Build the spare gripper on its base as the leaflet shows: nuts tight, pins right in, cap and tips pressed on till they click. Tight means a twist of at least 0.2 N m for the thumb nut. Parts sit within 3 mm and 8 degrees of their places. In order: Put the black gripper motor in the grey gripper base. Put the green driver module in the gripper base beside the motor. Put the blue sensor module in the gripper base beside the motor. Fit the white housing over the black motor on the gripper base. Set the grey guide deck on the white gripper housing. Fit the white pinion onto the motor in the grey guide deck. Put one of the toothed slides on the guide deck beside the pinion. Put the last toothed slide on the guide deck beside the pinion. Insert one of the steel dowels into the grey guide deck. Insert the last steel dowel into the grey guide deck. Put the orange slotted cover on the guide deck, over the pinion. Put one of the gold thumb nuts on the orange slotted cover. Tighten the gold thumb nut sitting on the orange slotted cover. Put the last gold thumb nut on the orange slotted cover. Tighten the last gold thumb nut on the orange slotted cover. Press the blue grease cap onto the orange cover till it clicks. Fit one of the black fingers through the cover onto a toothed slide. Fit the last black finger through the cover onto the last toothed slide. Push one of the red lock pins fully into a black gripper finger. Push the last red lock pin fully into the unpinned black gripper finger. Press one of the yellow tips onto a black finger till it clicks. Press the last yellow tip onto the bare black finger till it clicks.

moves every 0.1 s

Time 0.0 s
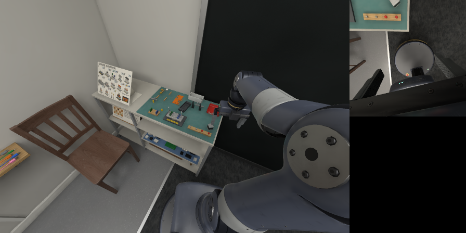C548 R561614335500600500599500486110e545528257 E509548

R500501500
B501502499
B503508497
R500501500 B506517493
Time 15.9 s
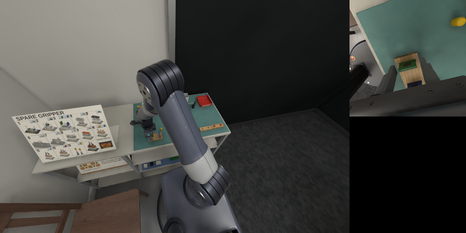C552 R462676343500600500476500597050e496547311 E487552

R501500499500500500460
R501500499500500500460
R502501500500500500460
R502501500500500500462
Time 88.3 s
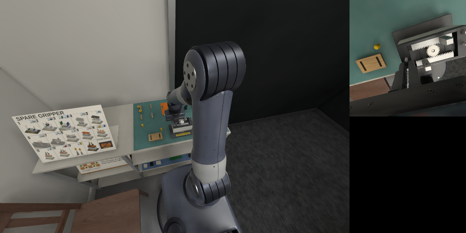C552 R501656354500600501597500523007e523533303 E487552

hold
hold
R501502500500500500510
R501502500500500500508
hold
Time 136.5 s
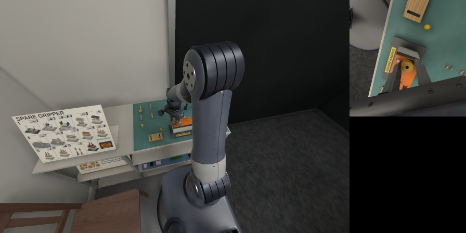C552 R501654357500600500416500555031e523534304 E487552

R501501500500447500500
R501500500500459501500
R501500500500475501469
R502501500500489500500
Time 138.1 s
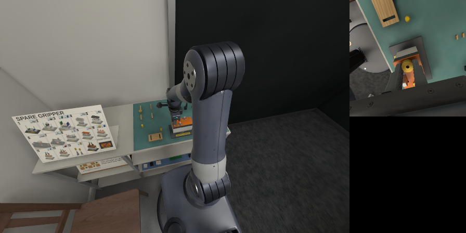C552 R501654357500600500490500600022e523534304 E487552

R501501500500558500500
R501501500500558500500
R501501500500558500500
R501501500500558500500
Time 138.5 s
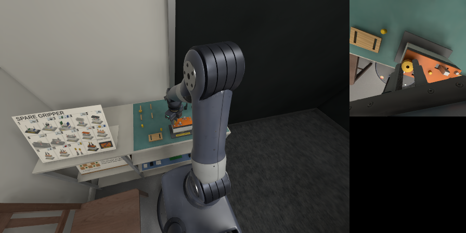C552 R501654357500600500569500572022e523534304 E487552

R501501501500558500500
R501501501500557500500
R501501501501558500500
R501501501501558500500
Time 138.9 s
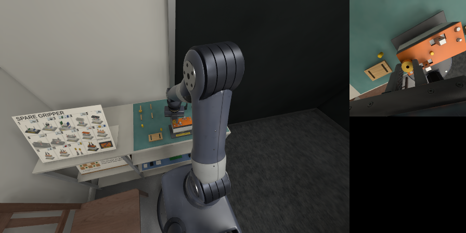C552 R501654357500600500600500493022e523534304 E487552

R501501501500558501500
R501501501500559501500
R501501500500558500500
R501501500501559500500
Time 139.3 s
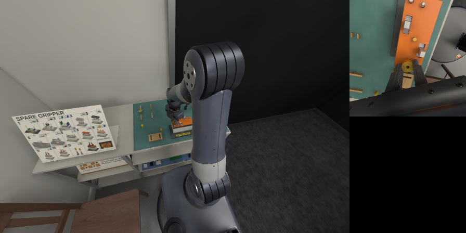C552 R501654357500600500560500420022e523534304 E487552

R501501500501553500500
R501501500500541500500
R502501500500526500500
R502501500500512500500
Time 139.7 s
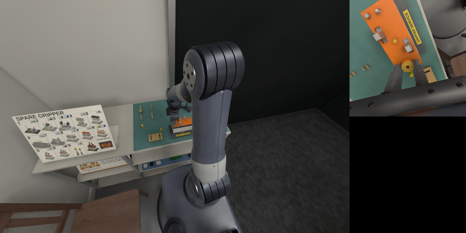C552 R501654357500600500504500400024e523534304 E487552

hold
hold
R501501500
R501501500500500500510
R501501500500500500508
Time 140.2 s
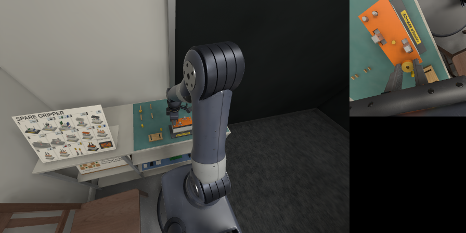C552 R501654357500600500501500400024e523534304 E487552

hold
hold
R501499500
R500491500500498500500
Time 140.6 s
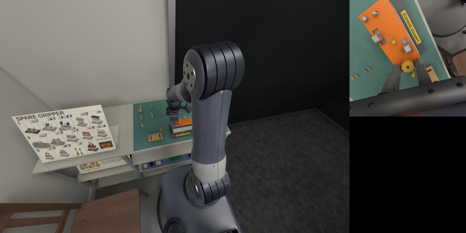C552 R501654357500600500501500400032e523534304 E487552

R498483502500496500506
R487485509500491500500
R474494518500484500500
R462505526500473500500
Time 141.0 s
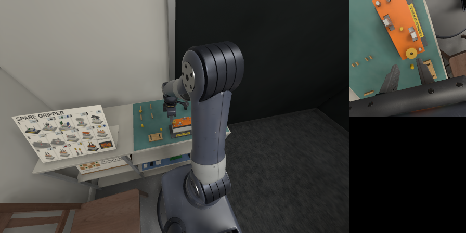C552 R494648361501600501515501401038e521534303 E487552

R455514532500465500500
R453517533499461500500
R455517531500459501500
R458515529500458501500
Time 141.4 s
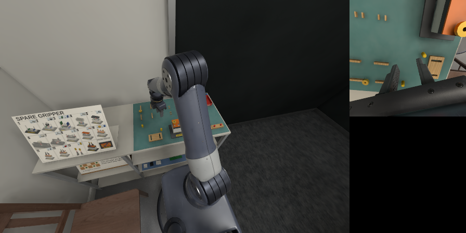C552 R474654375501600500566500425038e509544317 E487552

R458515528500458501500
R457515528500458501500
R458515529500459501500
R456516531501459501500
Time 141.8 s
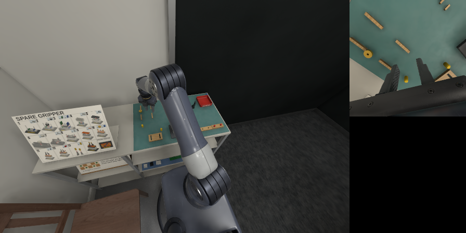C552 R455660387501600500598499479038e498559327 E487552

R454517531501460501500
R457519529500465501500
R464521525500472501500
R476520516501481500500
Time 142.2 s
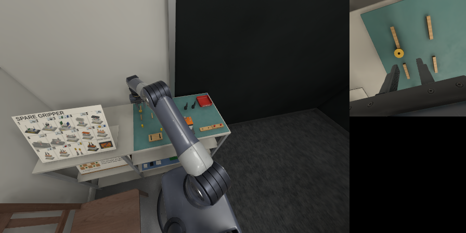C552 R436668399500600500595500531038e487582336 E487552

R489517508501490500500
R497510502501496501500
R501506500
hold
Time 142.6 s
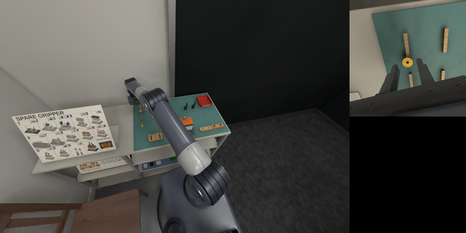C552 R432673402500600501592500540038e484589338 E487552

R502500499500500500500
hold
hold
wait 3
R502500498
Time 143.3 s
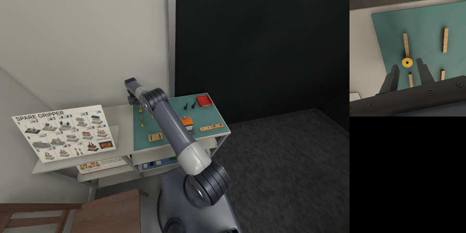C552 R432673402500600500592500540038e484589338 E487552

hold
hold
hold
R501505498
R501511497
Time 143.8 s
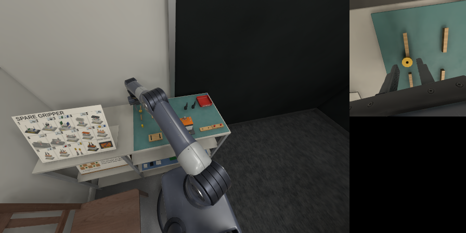C552 R432674401500600501592500540038e484589338 E487552

R501514497
R501512498
R502509499500501501500
R502506499
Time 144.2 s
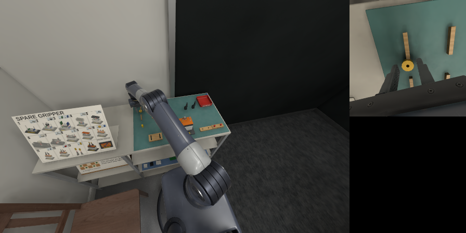C552 R432679401500600500592500540038e484591338 E487552

hold
hold
R501500499500500500462
hold
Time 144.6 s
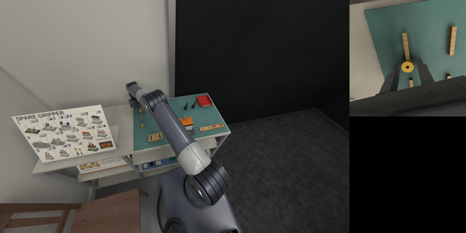C552 R432680401500600500592500539033e484592339 E487552

hold
hold
hold
hold
R503489498501498500500
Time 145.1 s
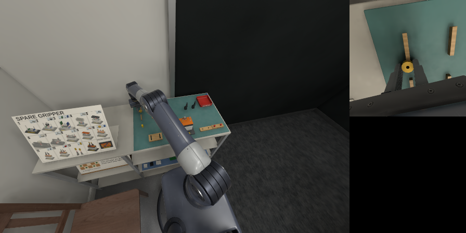C552 R432680401500600500592500539024e484592339 E487552

R507478497501495500500
R520472491500488500500
R534474485499481500500
R547475480500473500500
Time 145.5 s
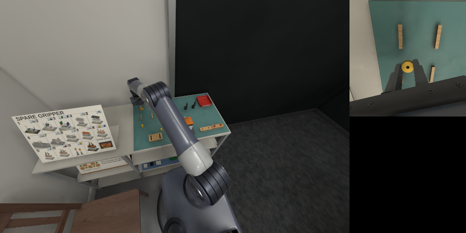C552 R440669398499600501584500555024e489577335 E487552

R554479477500466499500
R556481476500461499500
R554483478499460499500
R551484479499460499500
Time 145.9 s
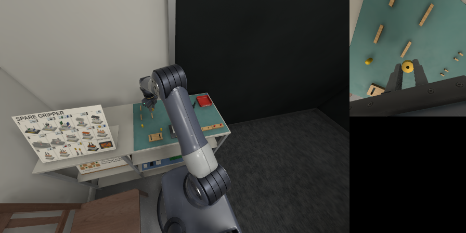C552 R463661389500600501542499591024e502557328 E487552

R550484480500459499500
R549484480500459500500
R548484480499459500500
R548485480500459499500
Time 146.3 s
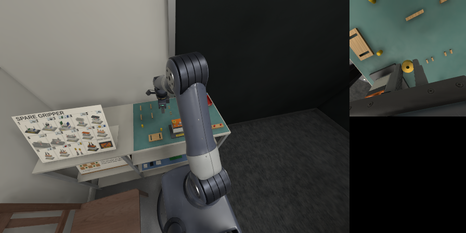C552 R484654380499600501482499598024e514544319 E487552

R549485480500459499500
R551483479500459499500
R553483478500460499500
R554484478499463500500
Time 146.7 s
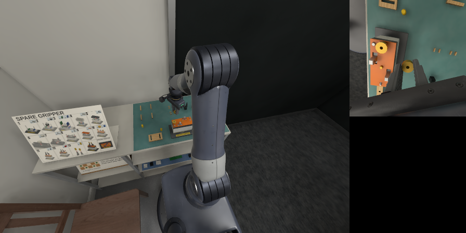C552 R505647372500600501429499570024e526536308 E487552

R552487479499466500500
R545497482500473499500
R536507485500480499500
R522514492500487499500
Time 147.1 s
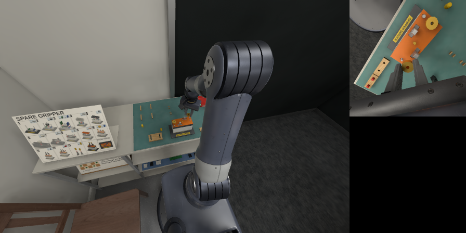C552 R525645364500600501407500536024e533532301 E487552

R511515497500492500500
R504511499500496500500
R502506500500498500500
hold
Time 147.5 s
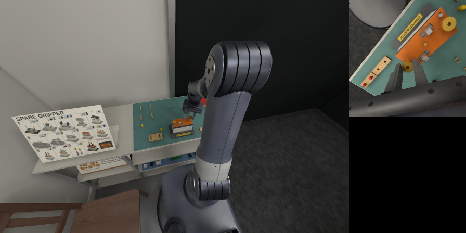C552 R527649363500600501404500528024e534533303 E487552

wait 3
R501501500
hold
R501502501
hold
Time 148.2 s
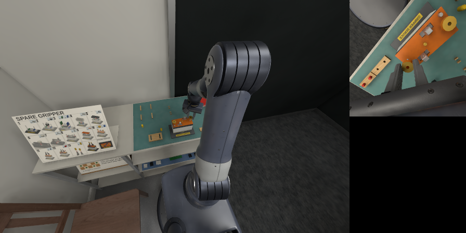C552 R527650363500600501404500528024e534533303 E487552

R501501500
hold
hold
R501503500
R501506500499500500500
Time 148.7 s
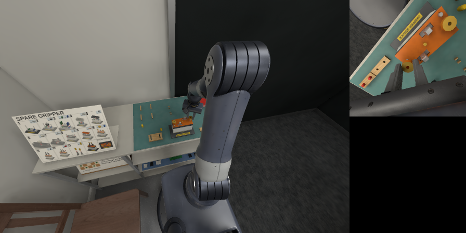C552 R527650363500600501404500528024e534533304 E487552

R501507499
R502506500
R502504500
R501504500
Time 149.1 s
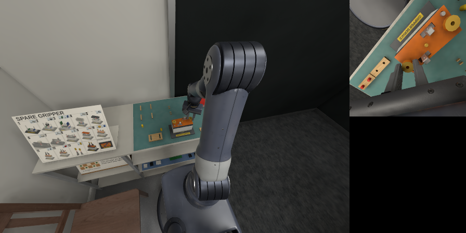C552 R527652363500600500404500528024e534534306 E487552

R501504500
R501503500
R501502500
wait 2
R501502500500512500500
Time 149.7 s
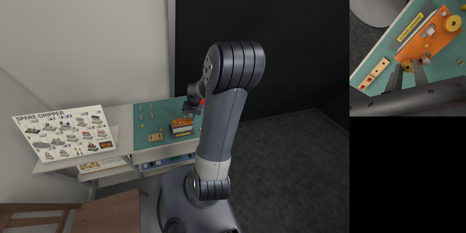C552 R527653363500600500404500528024e533534306 E487552

R501502500500526500500
R501502500500541500500
R501502500500553500500
R501502500500558500500
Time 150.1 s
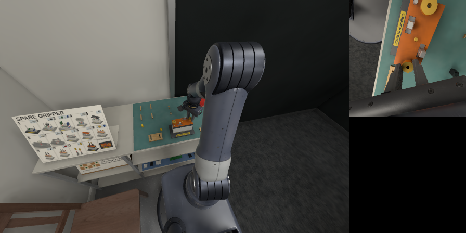C552 R527653363500600500434500575024e534534306 E487552

R501502499500559500500
R501502499500559500500
R501502500500559500500
R500502500499559500500
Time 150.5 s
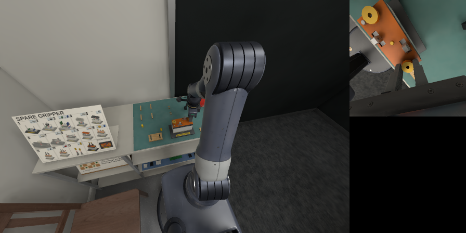C552 R527653363500600500515500599024e534534306 E487552

R500502500499559500500
R500501500500559500500
R501501500500559500500
R501501499500557501500
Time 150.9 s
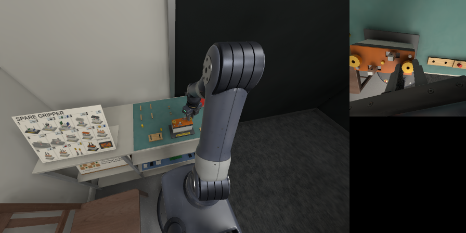C552 R527653364500600500586500551022e533534306 E487552

R501501499500558501500
R501501499499558501500
R500501499499558501500
R500501499500558500500
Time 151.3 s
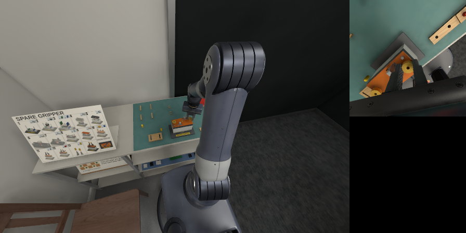C552 R527653364500600500594500467022e534534306 E487552

R500501499500559500500
R500501499500558501500
R500501499500558501500
R500501500500558501500
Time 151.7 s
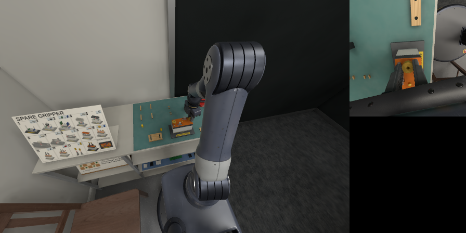C552 R527653364500600500535500406022e533534306 E487552

R500501500500559501500
R499501500500557501500
R500501500500557500500
R500501501500558500500
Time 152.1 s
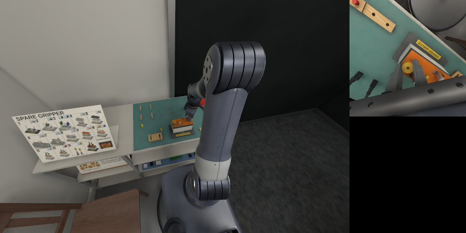C552 R527653363501600500450500413022e533534306 E487552

R500501501501556500500
R500501501501545500500
R500500501501533500500
R500500501501518500500
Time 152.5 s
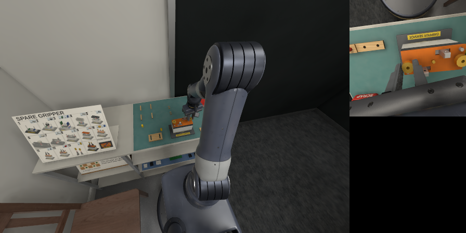C552 R527653363501600500406501465022e533534306 E487552

hold
R501500502500501501500
hold
hold
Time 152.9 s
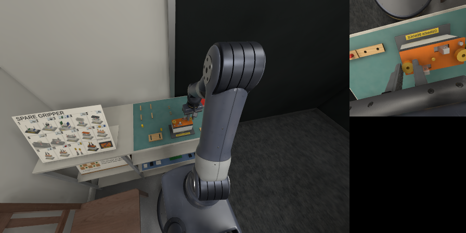C552 R527653363500600500404500470022e534534306 E487552

R501501502501499500510
R500501502501499500509
hold
hold
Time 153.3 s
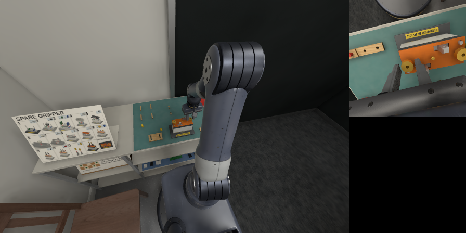C552 R527653364500600500405501470031e533534306 E487552

R502500499500498500500
R502500499500488500500
R501501500500474500500
R501501500500459501500
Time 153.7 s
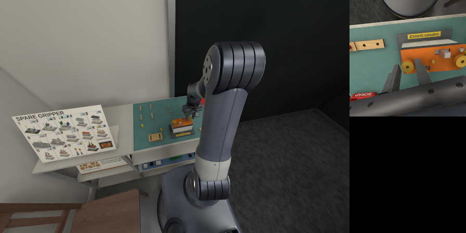C552 R527653363501600500412501452031e533534306 E487552

R501501500500448501500
R501501500500442500500
R501501500500441500500
R501501500500441500500
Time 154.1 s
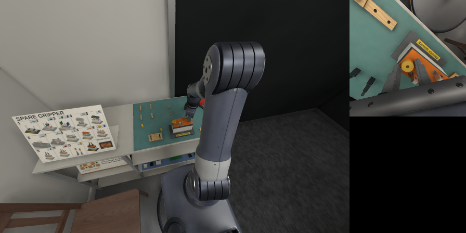C552 R527653363500600500477500403031e534534306 E487552

R502501500500442501500
R502501499500442501500
R501501499500441500500
R501500500500440500500
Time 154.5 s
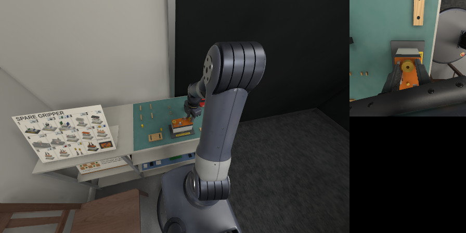C552 R527653363500600500561500421031e534534306 E487552

R501500500500442500500
R502501500500441501500
R501501500500441501500
R501501500500441500500
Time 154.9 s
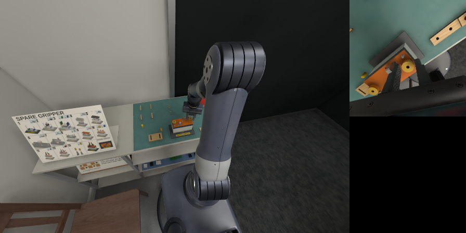C552 R527653363499600500600501496031e534534306 E487552

R501501500500440500500
R501501500500440500500
R502501500500441500500
R502501500500441501500
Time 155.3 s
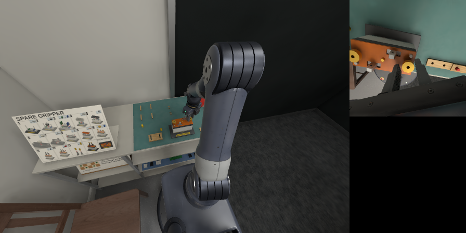C552 R527653363500600499567500575031e534534306 E487552

R501501500500441501500
R501501500501441500500
R501501499501441500500
R502501499500440500500
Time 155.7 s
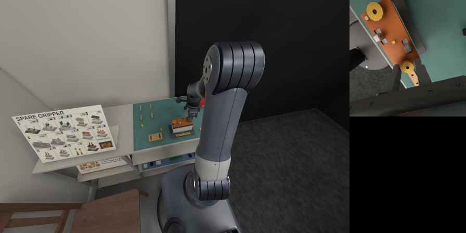C552 R527653363500600500484500599031e534534306 E487552

R502501500500441500500
R501500500500441500500
R501500500500444500500
R501501500500453500500
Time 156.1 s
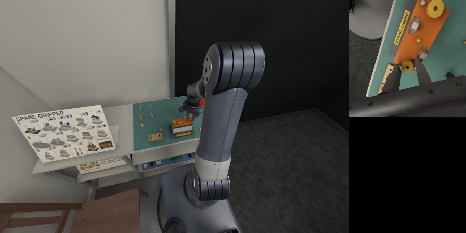C552 R527653363501600500414501551031e533534306 E487552

R501501500500466501469
R501501500500482501500
R502501500500494500500
R501501500
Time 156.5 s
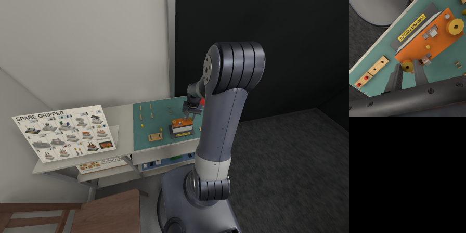C552 R527653363500600500402500521024e533534306 E487552

R501501500500502500500
R501501500500513500500
R501501500500526500500
R501501500500541500500
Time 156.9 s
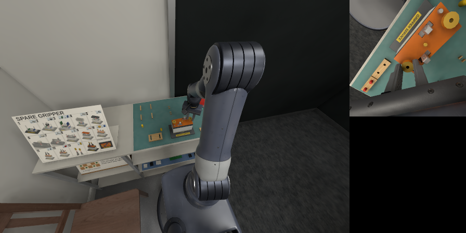C552 R527653363500600500408500540024e533534306 E487552

R501501500500552500500
R501501500500557500500
R501501500500559500500
R501501500500559500500
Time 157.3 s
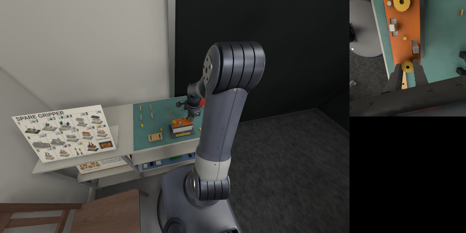C552 R527653363500600500467500594024e534534306 E487552

R501501500500560500500
R501501500500560500500
R501501500499559500500
R501501500499559500500
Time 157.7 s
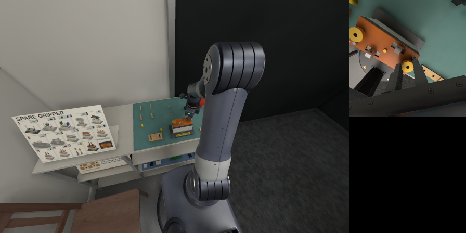C552 R527653363500600500552500585024e534534306 E487552

R501501500500559500500
R501501500500559500500
R501501500500559500500
R501501500500559500500
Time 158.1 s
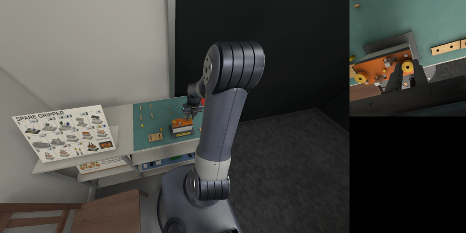C552 R527653363500600500599500513024e534534306 E487552

R501501500500559500500
R501501500500559500500
R501501500500559500500
R501501500500559500500
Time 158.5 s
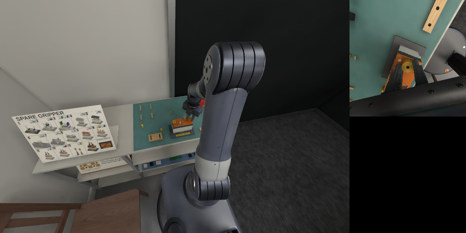C552 R527653363499600500573500431024e534534306 E487552

R501501500500558500500
R501501500500558500500
R501501500500559500500
R501501500500559500500
